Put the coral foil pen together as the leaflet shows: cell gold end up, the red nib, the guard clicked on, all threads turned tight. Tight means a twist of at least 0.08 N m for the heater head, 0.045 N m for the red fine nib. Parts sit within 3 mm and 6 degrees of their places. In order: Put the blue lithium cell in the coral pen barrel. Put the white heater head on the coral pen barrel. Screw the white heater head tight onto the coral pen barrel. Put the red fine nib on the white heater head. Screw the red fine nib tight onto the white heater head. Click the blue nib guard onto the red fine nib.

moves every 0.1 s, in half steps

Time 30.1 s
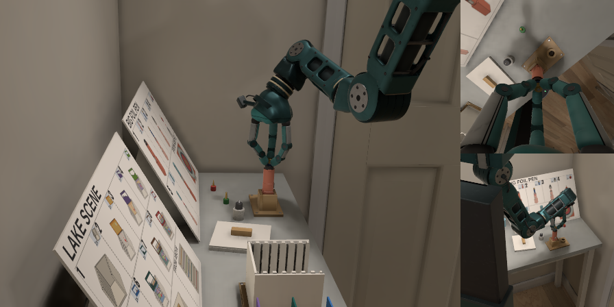C518 R525595531500600500595500531008t500490652i512507652m489507652e567546477

hold
Rt500509495m512494493
Rm512495493
Rt500507497i490495495m509496496
Rt500502499i497498498m503499499
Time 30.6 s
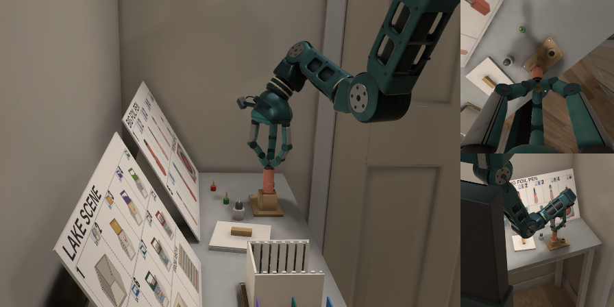C518 R525596531500600500595500531009t500489652i512507652m488507652e567546476

R500498500t500499500i501500500m499500500
R500494500t500499500i501501500
R500490500t500498500i501501500m499501500
R498472499t500498500i502501500m498501500
R497458494503498502500t500493500i505503500m495503500
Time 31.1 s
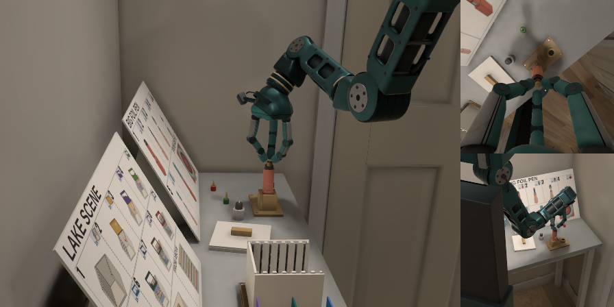C518 R525593531500600500595500531014t500486653i514508653m486508652e567546477

R478468474512492507500t500488500i509505500m490506500
R462494450520486514500t500489500
R455518442524480519500t500493500
R460534446526480520500m498501500
R466548455524480519500
